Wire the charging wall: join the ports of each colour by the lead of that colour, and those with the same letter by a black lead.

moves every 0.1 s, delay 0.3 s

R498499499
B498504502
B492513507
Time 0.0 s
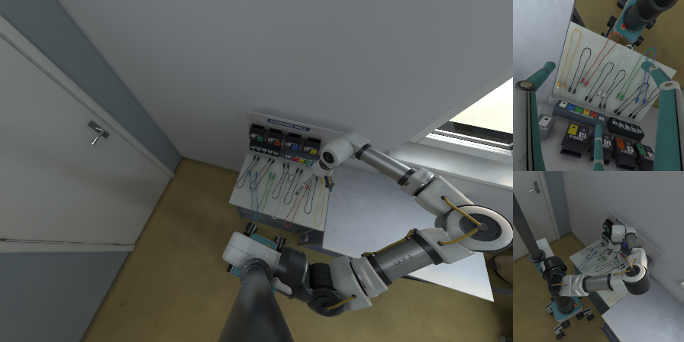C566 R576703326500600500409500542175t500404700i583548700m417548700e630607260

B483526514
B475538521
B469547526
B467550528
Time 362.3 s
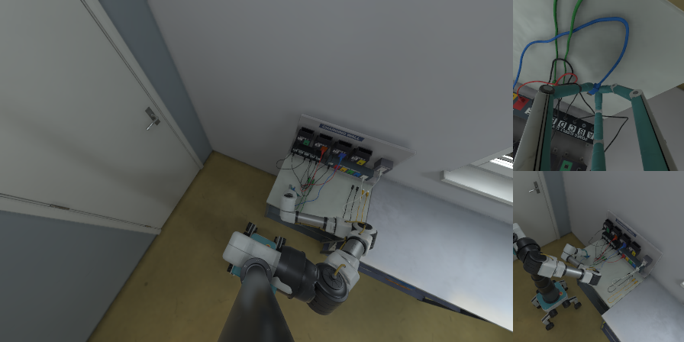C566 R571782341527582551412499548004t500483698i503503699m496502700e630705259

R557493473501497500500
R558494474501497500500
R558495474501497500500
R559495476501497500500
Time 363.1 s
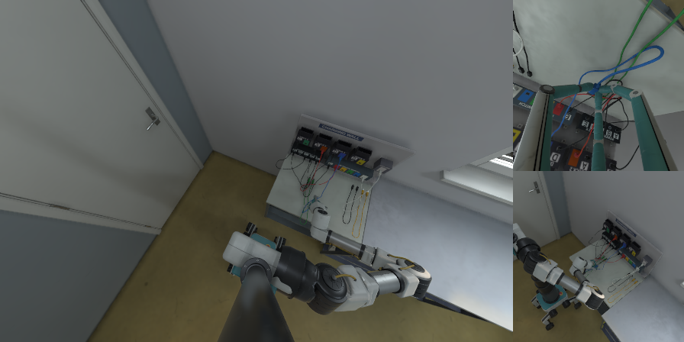C566 R605776323523581554409497542004t500483698i503503699m496502700e647685224

R556495527501497501500e503483499
R553496533501497500500e502492508
R553497535501497500500
R552499536501497500500
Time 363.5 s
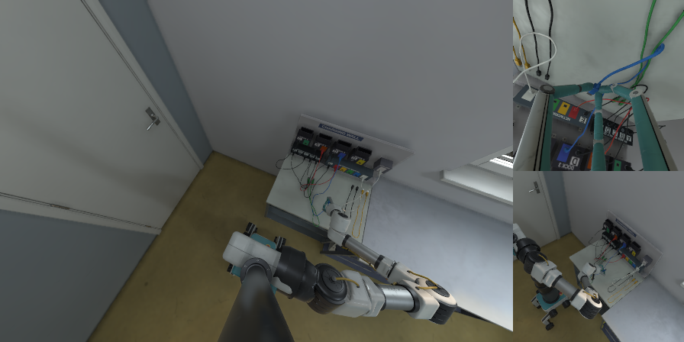C565 R628775324519580556408496538004t500483698i503503699m496502700e649673212

R552501537501497500500
R552504536501497500500
R550506536501497500500
R549508533
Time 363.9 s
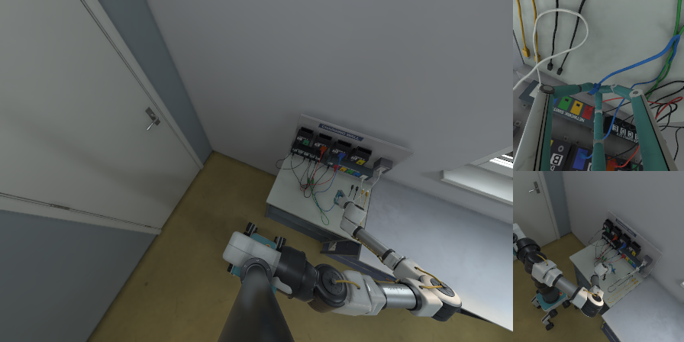C565 R646775336517580558406495534004t500483698i503503699m496502700e650672217

R546509531
R538507524500499499500
R528505517t500533485i457474469m545474468
R516501509i457474470m545474469
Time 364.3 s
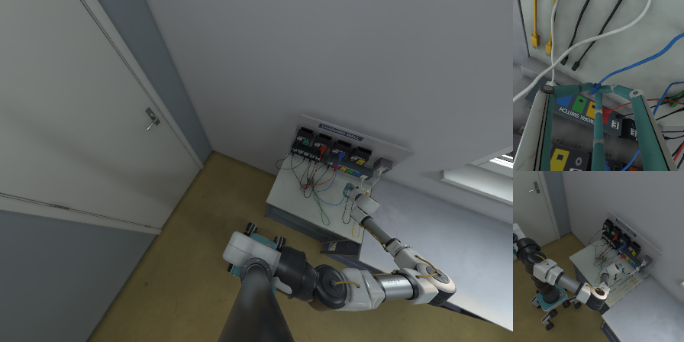C566 R663777348514580559405494531004t500483698i503503699m496502700e650672228

Rt500531487i459475472m543475471
hold
hold
hold
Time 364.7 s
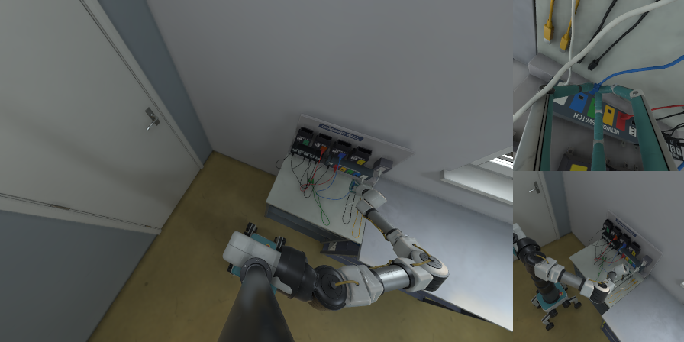C566 R673780353514580559405494530004t500484697i502503699m496503700e649672234

hold
R498499499
R497499498
hold
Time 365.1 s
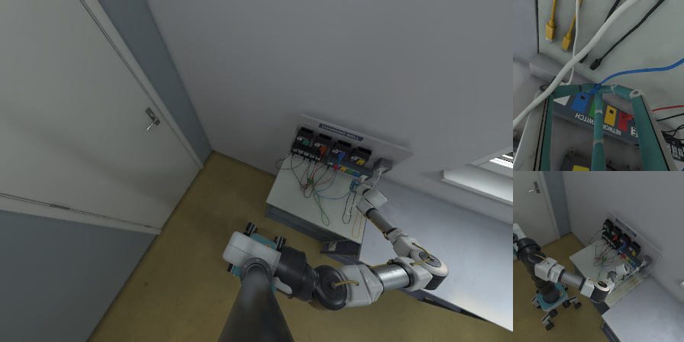C566 R673780354514580559405495530004t500484697i502503699m496503700e649672234

hold
hold
hold
hold
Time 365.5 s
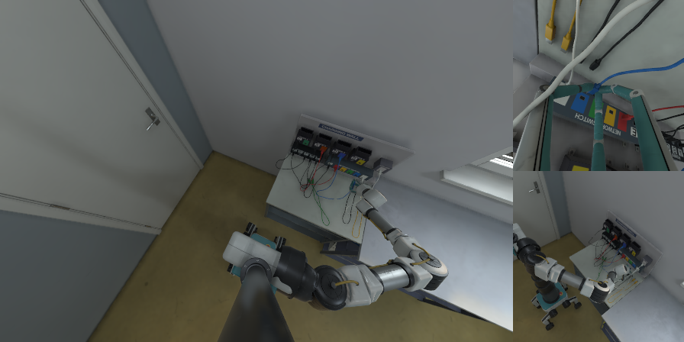C566 R673780353514580559405495530004t500484697i502503699m496503700e649672234

hold
hold
hold
R503499510499500502500
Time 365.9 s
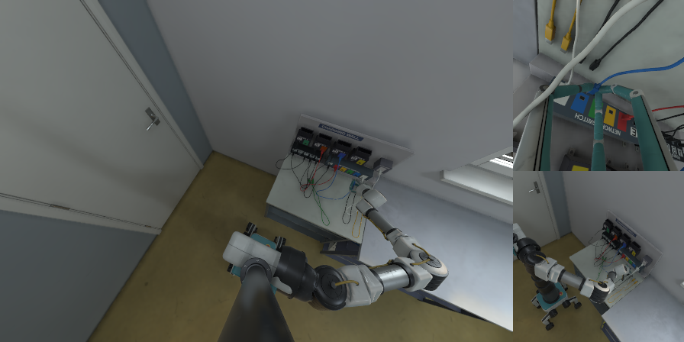C566 R673780353514580559405495530004t500484697i502503699m496503700e649672234

R508498521498499502500
R511497527498499502500
R510497525498499501500
R507497518e494496527
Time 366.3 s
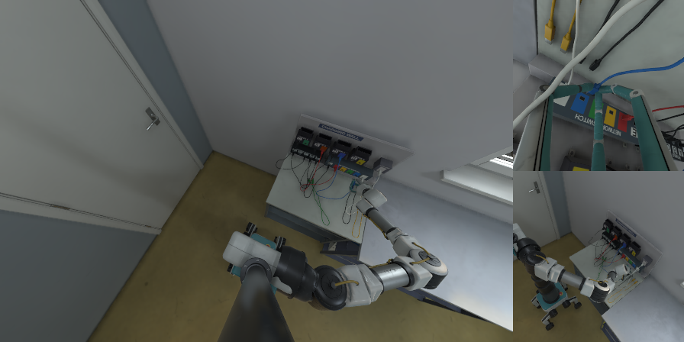C565 R674780356513580558405493530004t500484697i502503699m496503700e649671239

R505496513e495500518
R502498507e497504510
Rt500533486i457473470m545473469
Rt500537483i452471464m550470463
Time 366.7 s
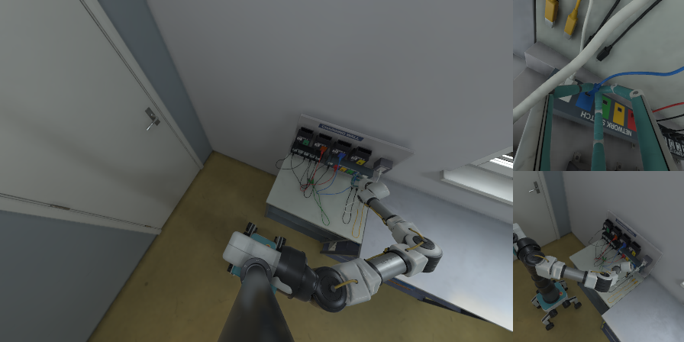C566 R677780363511581557405492529004t500484697i503503699m496503700e647668247

R498498501t500541480i448468458m554468457
Rt500543478i446467455m556467454
hold
Rt500542479
